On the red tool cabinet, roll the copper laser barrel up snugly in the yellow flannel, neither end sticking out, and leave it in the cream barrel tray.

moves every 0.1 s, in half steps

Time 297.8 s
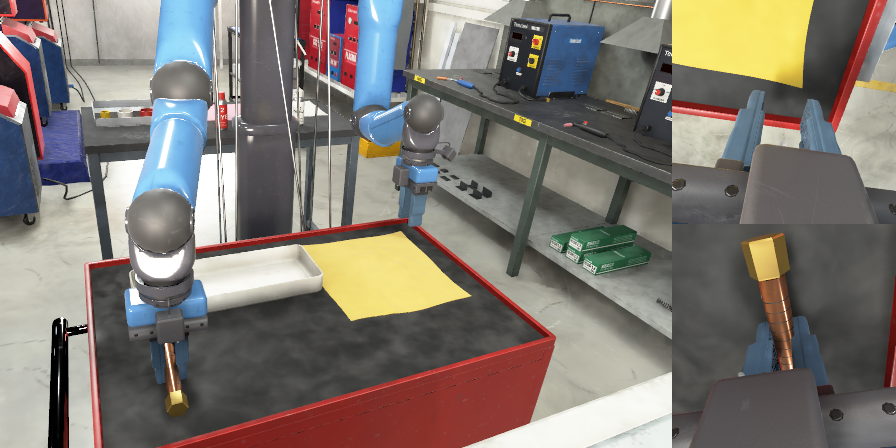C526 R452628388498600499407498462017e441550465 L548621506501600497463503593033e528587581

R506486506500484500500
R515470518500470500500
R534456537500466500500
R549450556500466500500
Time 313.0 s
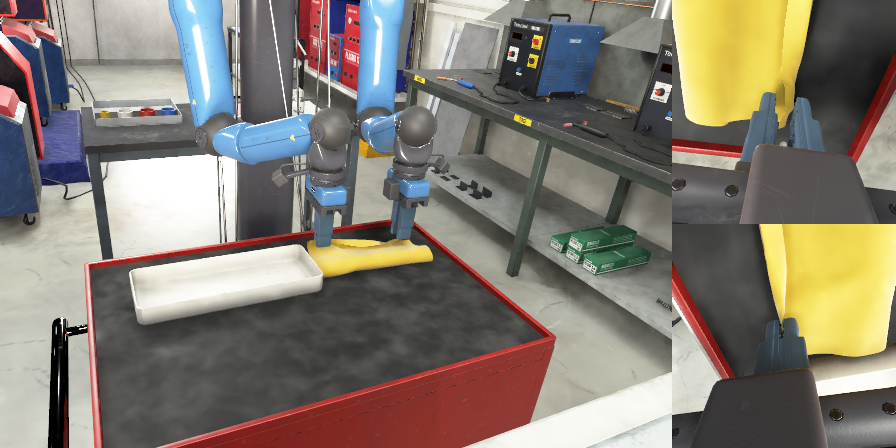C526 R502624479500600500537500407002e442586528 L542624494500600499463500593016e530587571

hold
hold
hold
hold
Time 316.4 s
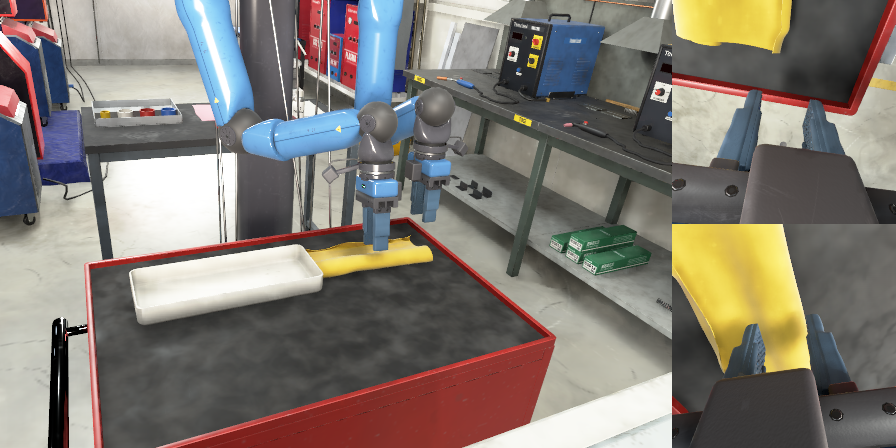C526 R527620471508597478530476408038e455582523 L554617504503600492462508592038e528587579

R504532487500492500500
R504530489498492499500
R503524492498492499500
R501516496500492500468
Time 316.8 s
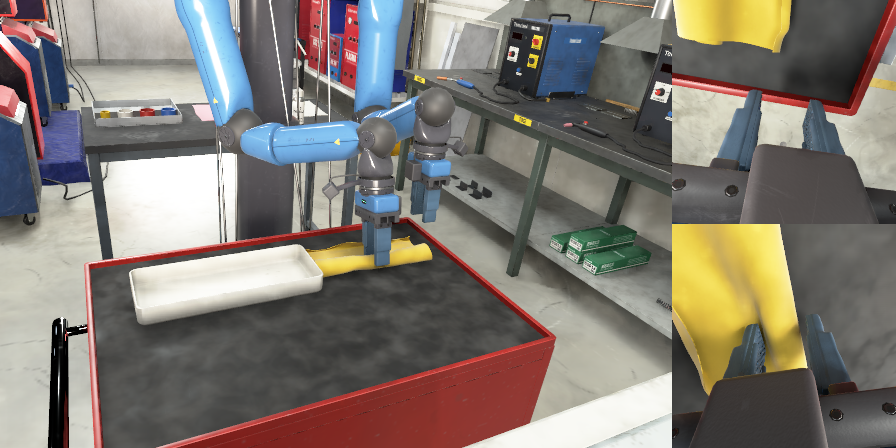C526 R528626469509597478536476410038e455582523 L554617504503600492462508592038e528587579

R501510503
R498506506
R498504506
R499500502
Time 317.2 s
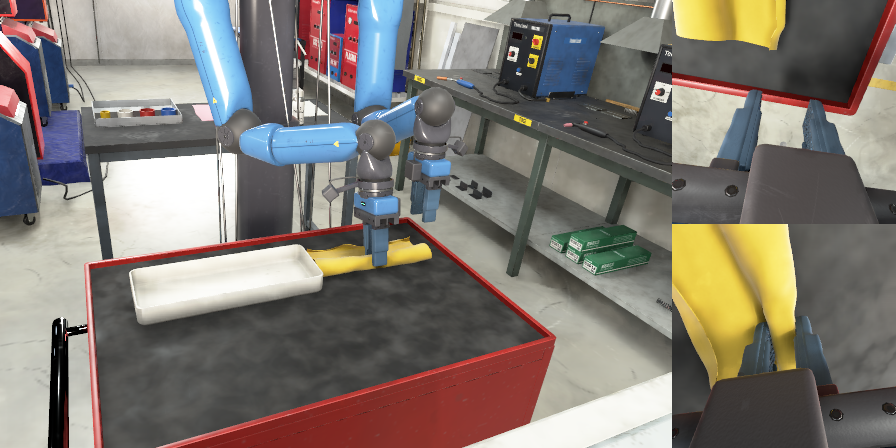C526 R528627470510597478537476410021e454583523 L554617504503600492462508592038e528587579

hold
R499502502500500500490
R499502502500500500490
R500502500500500500490
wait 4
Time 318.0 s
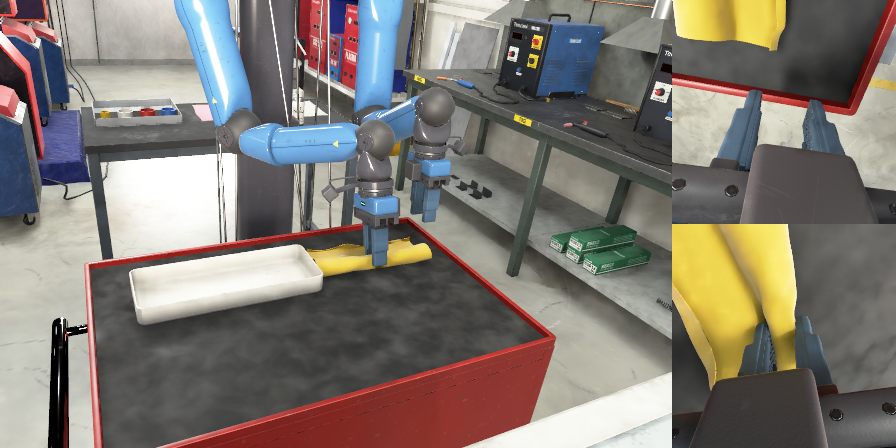C526 R528627470510597478537476410021e454583523 L554617504503600492462508592038e528587579

R501488498
R504472493
R513448481
R518428472
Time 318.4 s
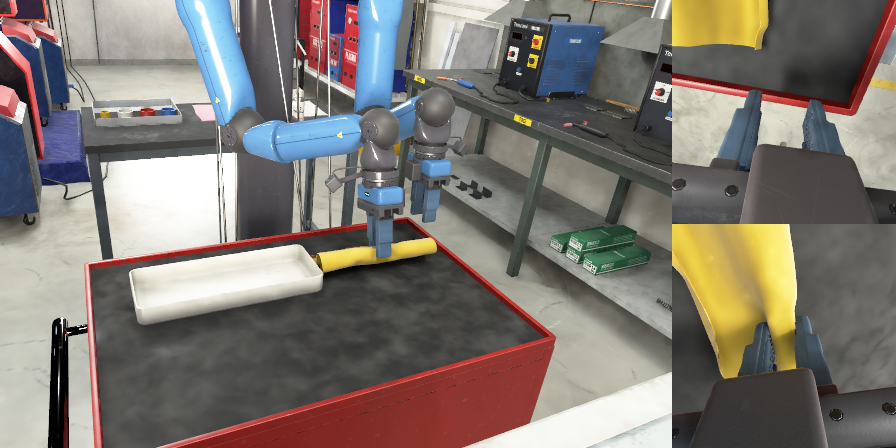C526 R530619467510597478537476410021e457582521 L554617504503600492462508592038e528588579

R521424463
R524432453
R529446444
R532462441
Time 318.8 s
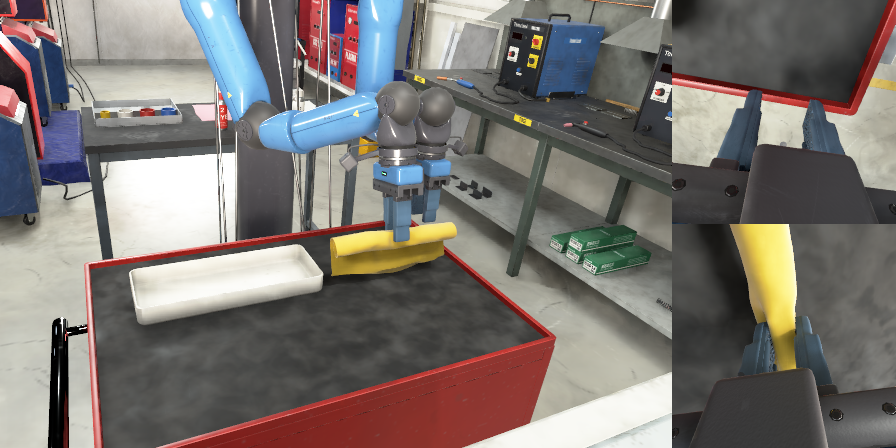C526 R535606456509597478537476410021e466576513 L554617504503600492462508592038e528587579

R527498452
R518532472500500500500
R499550510509500505500 L499498502
R483554545518500508500
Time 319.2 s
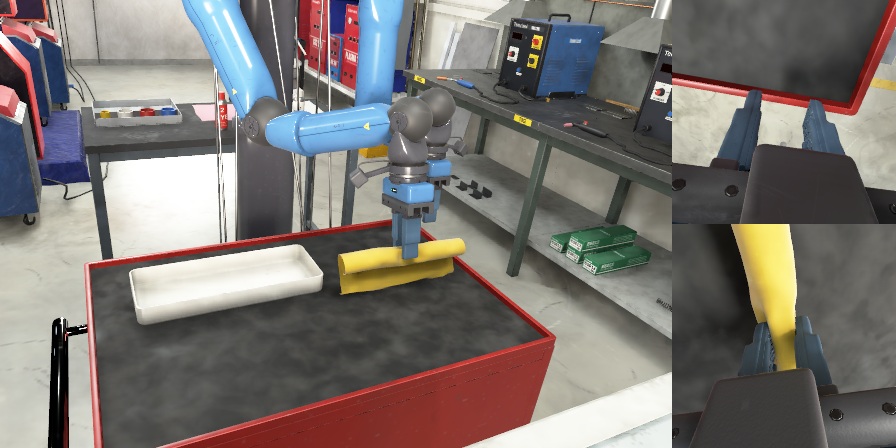C526 R538613454507598483537482409021e470572509 L555617504503600492462508592038e528587579

R473552563522500510500
R471546568525500508500
R471540568525500508500
R473534563524500510500
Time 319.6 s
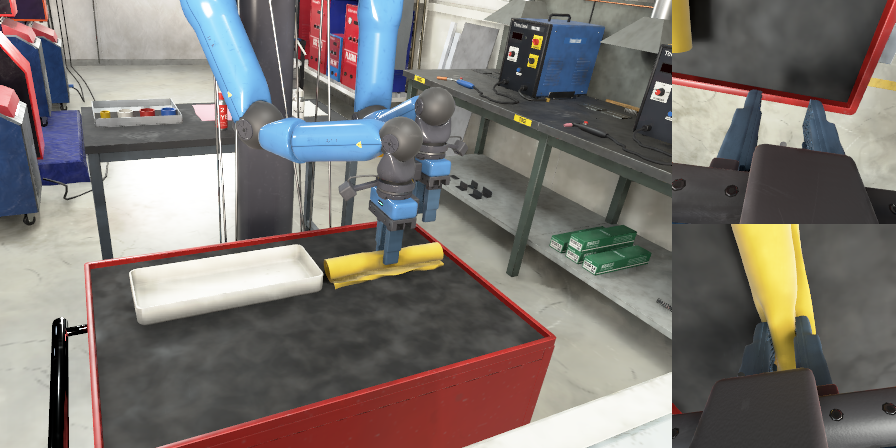C526 R531623468500600501538501407021e467575512 L554617504503600492462508592038e528587579

R480524548529500514500
R488512530533500515500
R496502511535500514500
R501498498535500514500
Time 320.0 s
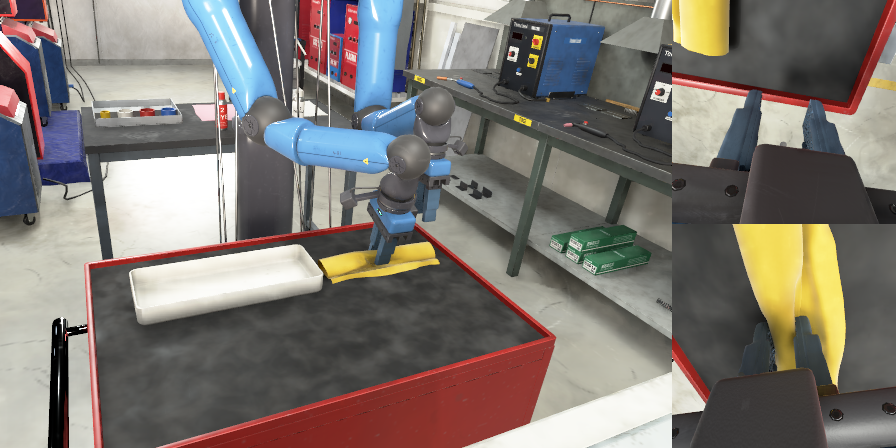C526 R529626474489596526536528411021e470572508 L554617504503600492462508592038e528587579

R502498494534500513500
R501498496532500513515 L500500500
R501496498518500508500
R500496500506500502500
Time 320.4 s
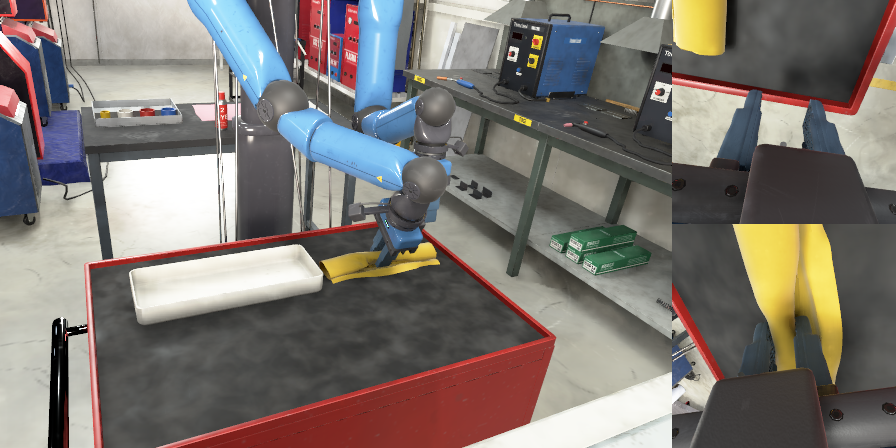C526 R530626473482588544533547418021e479561497 L555617504503600492462508592038e528587579

hold
hold
hold
hold
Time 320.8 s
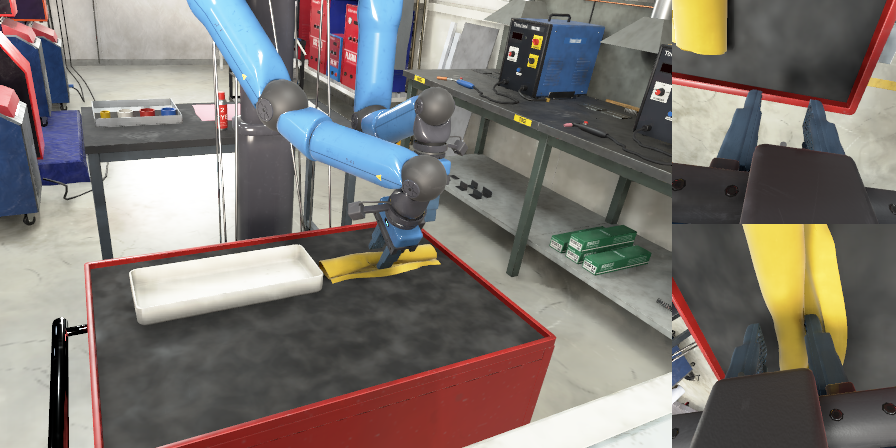C526 R530625473483588544534547418035e479561497 L554617505503600492462508592038e528587579

hold
hold
hold
R503494491485500495500
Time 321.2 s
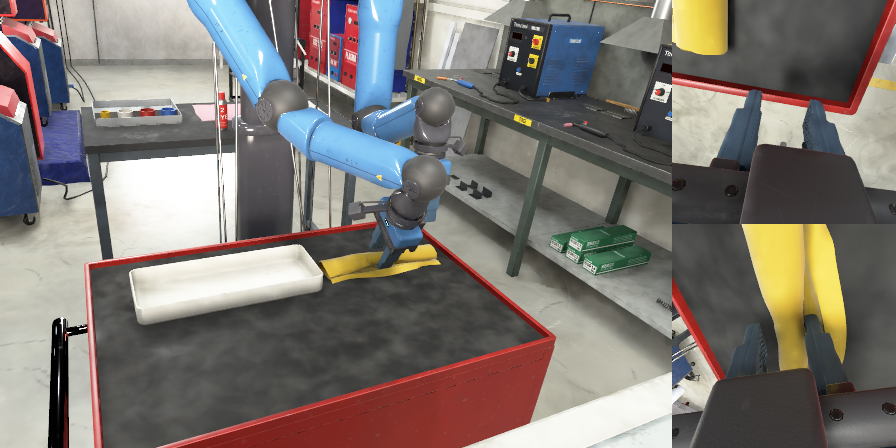C526 R530625473483589542534546418036e479561497 L554617504503600492462508592038e528587579

R506484483468500487500
R503486491458500482500
R499490502450500479500
R498494506442500477500
